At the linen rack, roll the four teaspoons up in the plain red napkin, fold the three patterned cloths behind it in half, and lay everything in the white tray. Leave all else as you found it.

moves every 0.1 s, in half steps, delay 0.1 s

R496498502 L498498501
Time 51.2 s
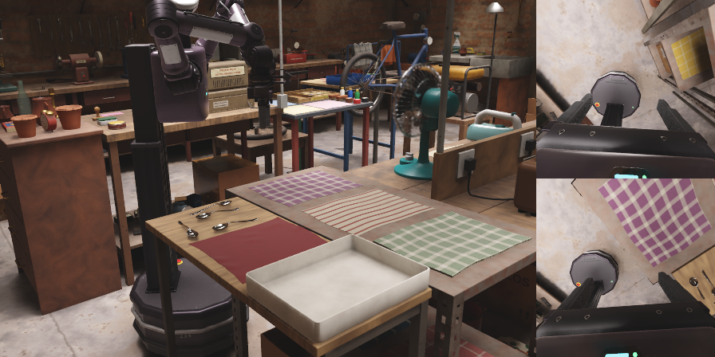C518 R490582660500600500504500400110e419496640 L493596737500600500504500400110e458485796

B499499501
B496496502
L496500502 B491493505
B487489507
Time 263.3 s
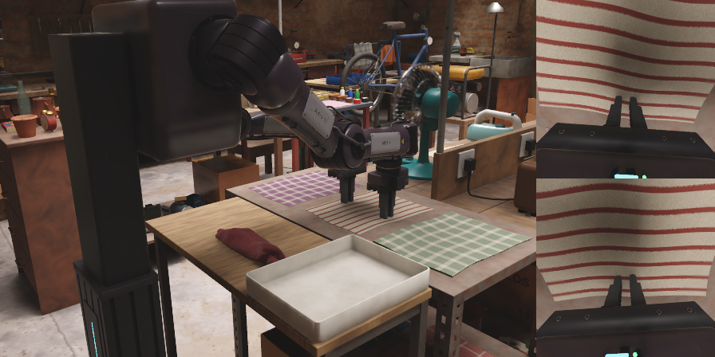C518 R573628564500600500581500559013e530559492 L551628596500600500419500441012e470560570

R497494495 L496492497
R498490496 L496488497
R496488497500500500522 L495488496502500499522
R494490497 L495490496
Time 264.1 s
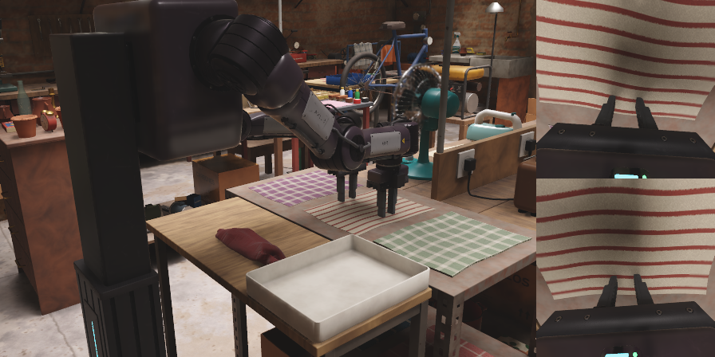C518 R573626564500600500581500559034e529559492 L550626596500600500419500441034e470561570

R496496497500500500522 L496498497499500498522
R496496497
L496498497
hold
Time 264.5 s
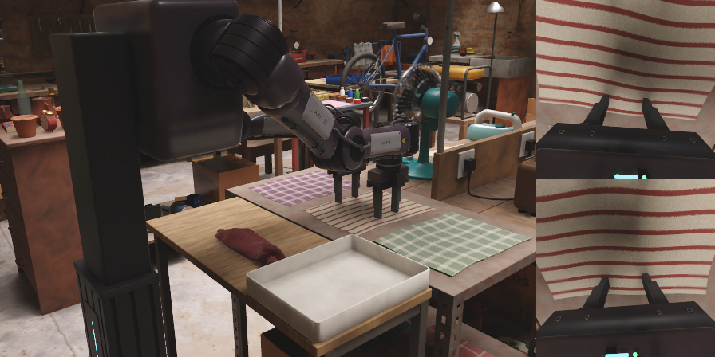C518 R573626564500600500581500559056e529559492 L550626596500600500419500441056e470562569

R498498496500500500522 L497498499501500502522
hold
hold
hold
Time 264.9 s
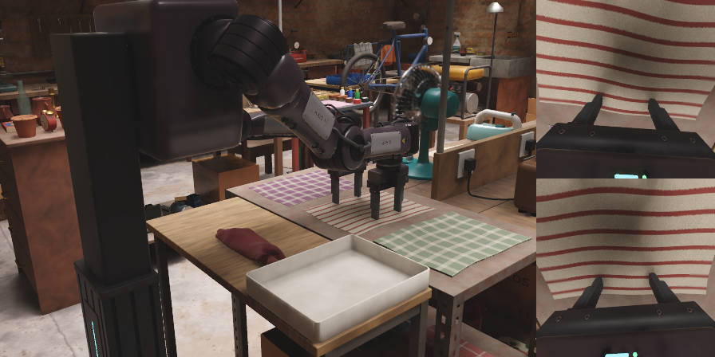C518 R573626564500600500581500559078e529559492 L550626596500600500419500441078e470561570

R496498497502500499522 L498496496499500498522
hold
R496498497500500500500 L496498497
hold
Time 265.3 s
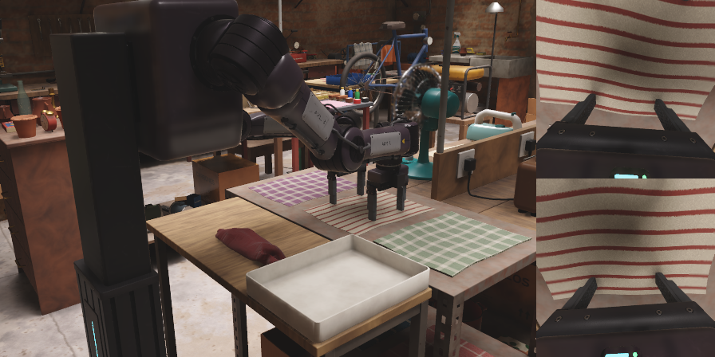C518 R573626564500600500581500559100e529560491 L550626596500600500419500441100e470561569

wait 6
R496496497 L496496497
hold
hold
hold
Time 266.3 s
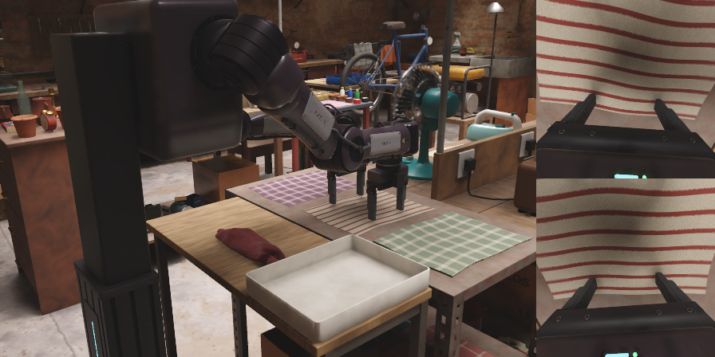C518 R573626564500600500581500559100e529560492 L550626596500600500420500441100e470561569

R498500496 L499502498
R497504495 L502504499
R497506495 L503504501
R498506496 L502504499
R498504496 L499504498
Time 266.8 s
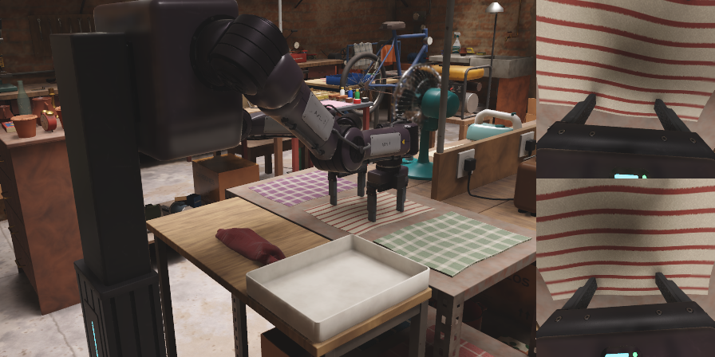C518 R573627563500600500581500559100e529560491 L551627596500600500419500441100e470560570

R496504497 L497504499
R496504497 L496502497
R496506497 L496504497
hold
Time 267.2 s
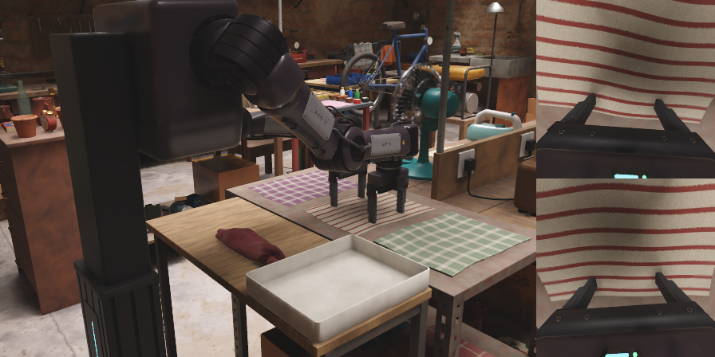C518 R573628563500600500581500559100e529559491 L551628596500600500420500441100e470560570

hold
hold
R496506497500500500496 L496504497500500500496
hold
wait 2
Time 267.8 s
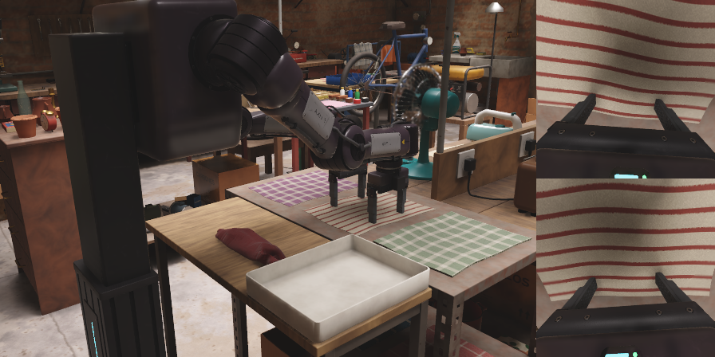C518 R573628563500600500581500559100e530559491 L551628596500600500420500441100e471560571

hold
hold
R496506497500500500495 L496504497500500500496
hold
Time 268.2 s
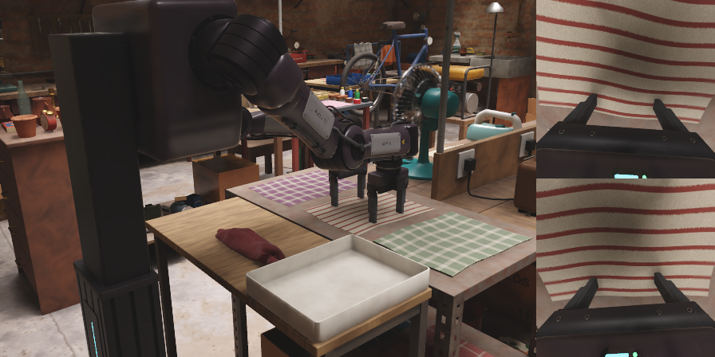C518 R573628563500600500581500559096e530559492 L551628596500600500420500441096e471560571

R496506497500500500496 L496504497500500500496
hold
hold
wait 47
R496506497500500500496 L496504497500502500495
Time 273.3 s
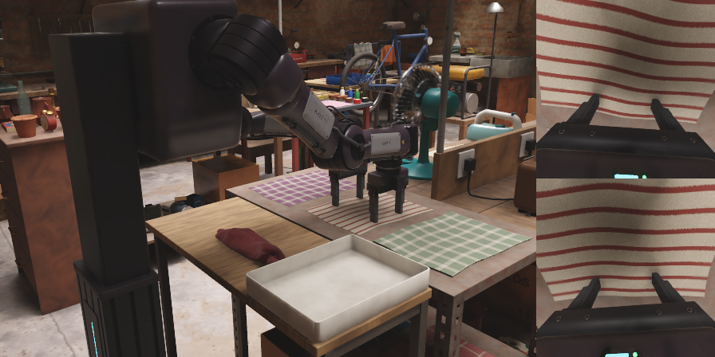C518 R573628563500600500581500559088e530559492 L551628596500600500420500441088e471560571

hold
L497504499500500500500
hold
hold
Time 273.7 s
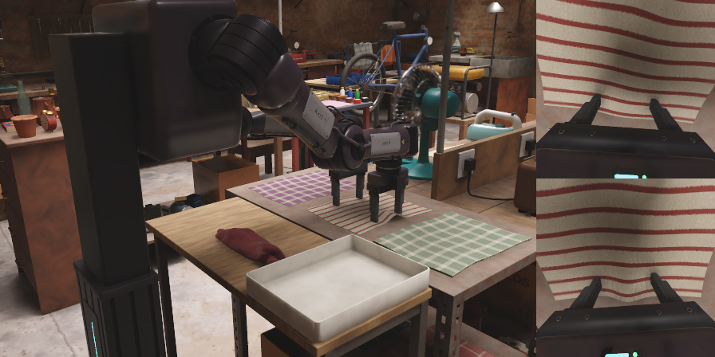C518 R573628563500600500581500559084e530559492 L551628596500600500419500441083e471559571

hold
R496506497500500500496 L496504497500500500496
hold
R496506497500500500496 L496504497500500500496
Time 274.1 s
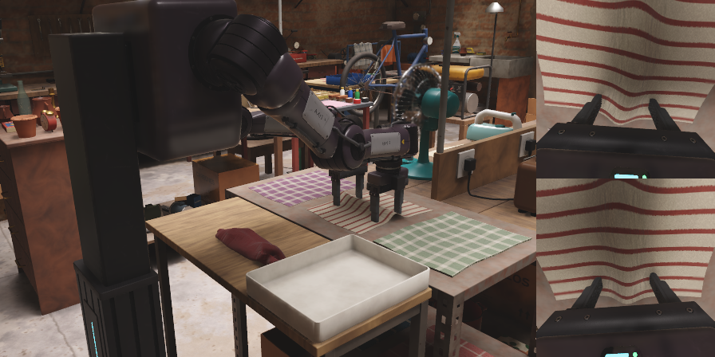C518 R573628563500600500581500559080e530559492 L551628596500600500419500441079e471559571

hold
R496506497500500500495 L496504497500500500496
hold
R496506497500500500496 L496504497500500500496
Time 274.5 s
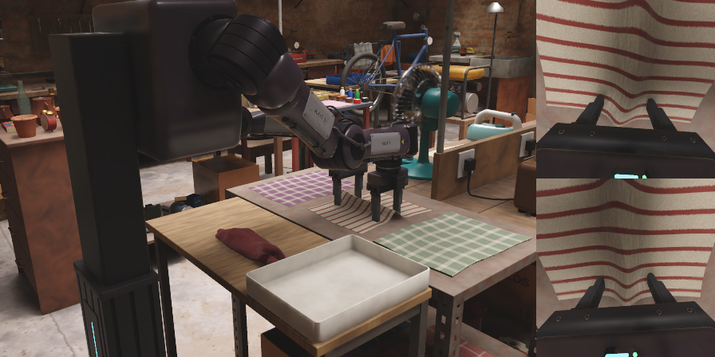C518 R573628563500600499581500559071e530559492 L551628596500600500419500441072e471559571

hold
R495506496501500502496 L496504497499500498496
hold
hold
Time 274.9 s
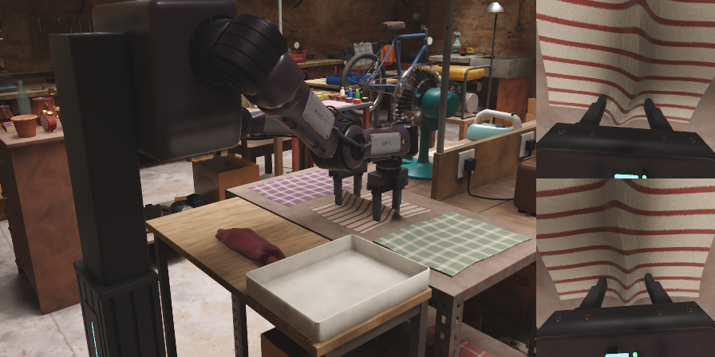C518 R573628564500600500580500559064e530559492 L551628596500600500419500441064e471560571

hold
R498506496500500500496 L496504497500500500496
hold
R497506495500502500496 L498504496500500500496
hold
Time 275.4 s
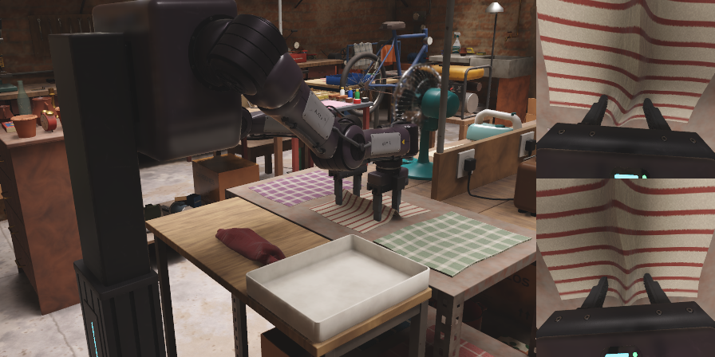C518 R573628564500600500580500560060e530559492 L551628596500600500419500441060e471560571

hold
R496506497
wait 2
R496504497500500500493 L496504497500500500493
L496502497
hold
R496504497500500500504 L498502496500500500504
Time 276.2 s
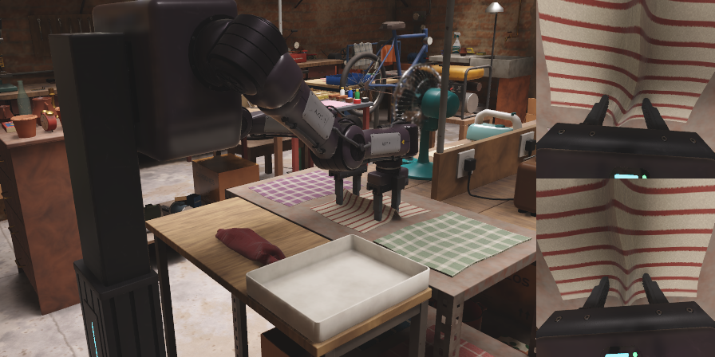C518 R573628563500600500581500559056e530559492 L551628596500600500420500441056e471560571

hold
hold
R497504495500500500493 L496502497500500500493
hold
hold
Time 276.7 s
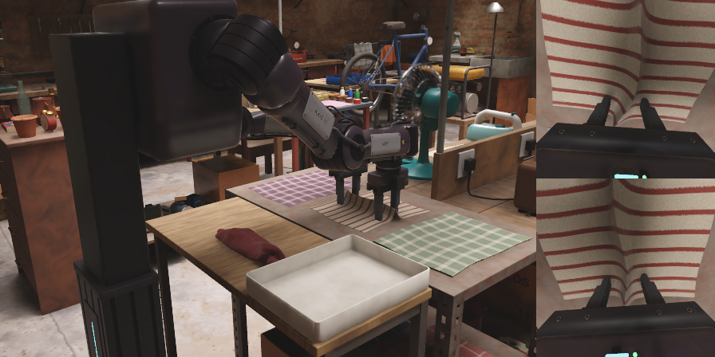C518 R573628563500600500581500559050e530559491 L551628596500600500420500441050e471560571

R496504497500500500504 L496502497499502498504
R496504497500500500505 L496502497499502498507
L496502497500500500500
R496504497500500500494 L496502497500500500494
hold
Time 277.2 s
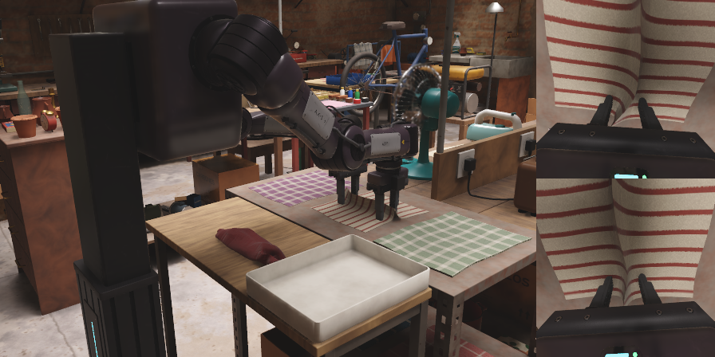C518 R573628563500600500581500559043e530559491 L551628596500600500419500441043e471560571

hold
hold
hold
hold
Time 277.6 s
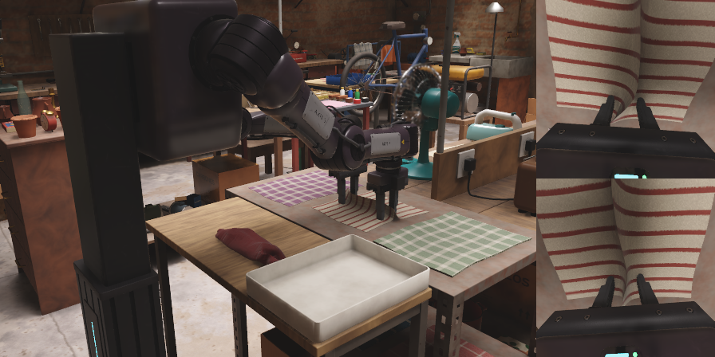C518 R573628563500600500580500559037e530559492 L551628596500600500419500441037e471560571

R498504496500500500494 L498502496500500500493
hold
hold
hold
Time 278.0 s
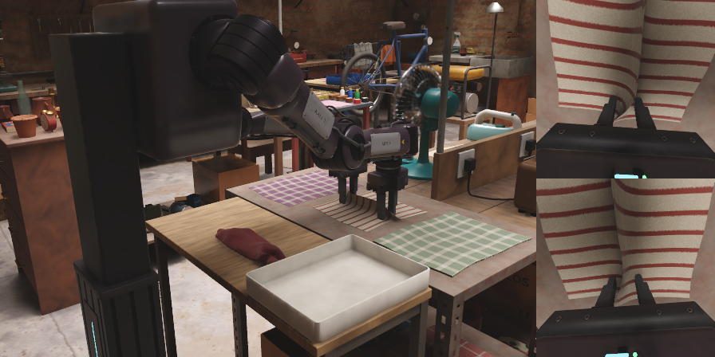C518 R573628564500600500580500559031e530559492 L551628596500600500419500441030e471560571

R496504497500502500493 L496502497500500500494
hold
hold
hold
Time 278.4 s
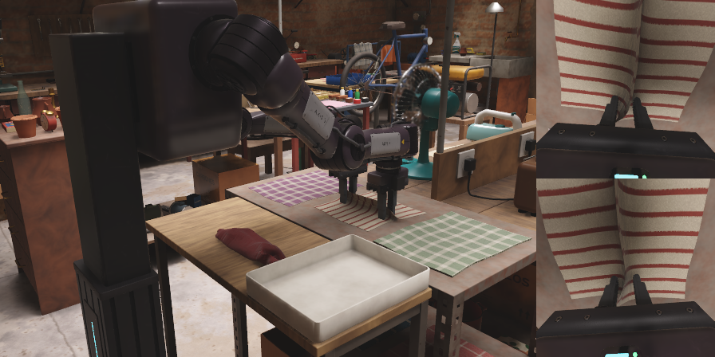C518 R573628564500600500581500559025e530559492 L551628596500600500419500441024e471560571

R495504496500500500494 L496502497500500500494
hold
R498504496
R498504496500500500493 L498502496498500501493
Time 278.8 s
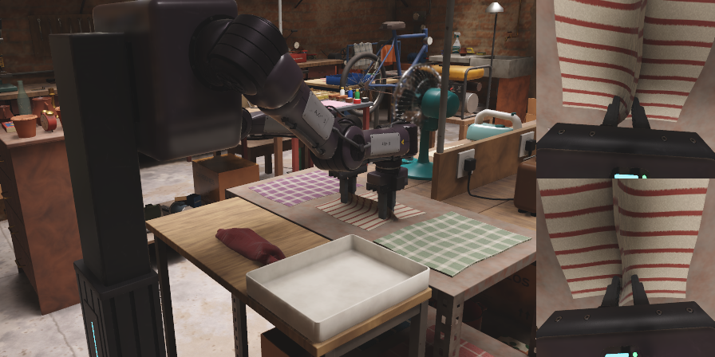C518 R573628563500600500581500559019e529559491 L551628596500600500419500441019e471560571

hold
hold
hold
R498504496501500502496 L496502497500500500496
hold
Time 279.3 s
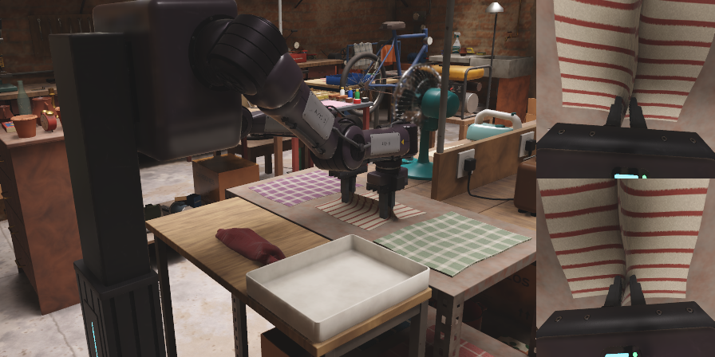C518 R573628563500600500581500559012e530559491 L551628596500600500419499441012e471559571

R495504496500500500497
hold
L496502497500500500495
hold
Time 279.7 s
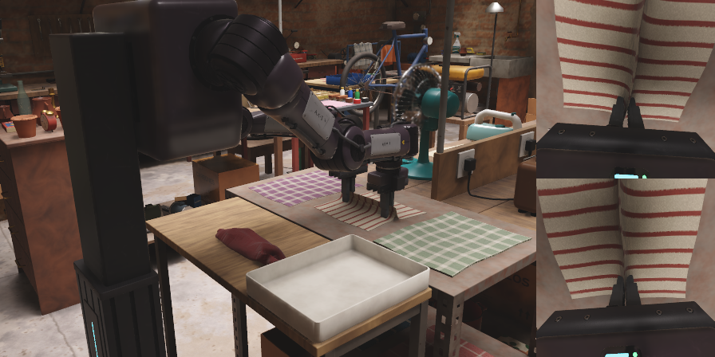C518 R573628564500600500581500559003e529559491 L551628596500600500419500441007e471559571

hold
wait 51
R498496496502500499500 L495494496501500497500
R498486496503500496500 L493486495503500494500
R498478496503500494500 L493478495505500493500
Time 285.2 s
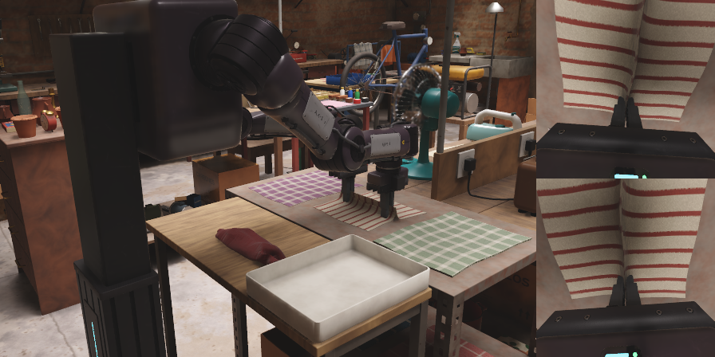C518 R573628564501600501580499559003e529560491 L551628596500600500419500441003e470560570

R497472499505500493500 L492472493505500493500
R496470497507500492500 L493470495505500493500
R498470496507500492500 L493470495507500492500
R498470496508500489500 L494468494508500489500
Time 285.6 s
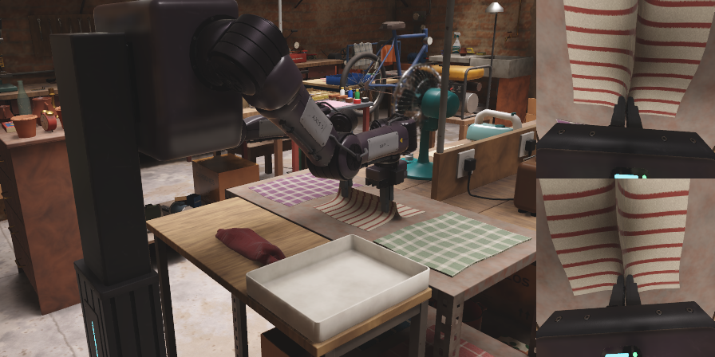C518 R573622564506600505580492559003e527564488 L550623596506600504419507441003e466565568

R498464496508500486500 L495466496509500488500
R495462496508500486500 L495462496509500488500
R494460494510500485500 L494458494510500485500
R494458494512500484500 L496458493512500484500
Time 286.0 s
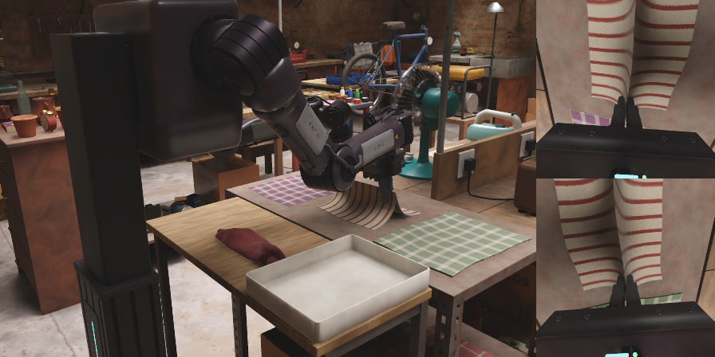C518 R573615563515598511579481558003e524568485 L549615595515598511421518442003e462570565

R496456493512500484500 L497458495512500484500
R496458493510500485500 L497458495512500484500
R496460493510500485500 L497458495510500485500
R497460495510500485500 L497460495510500485500
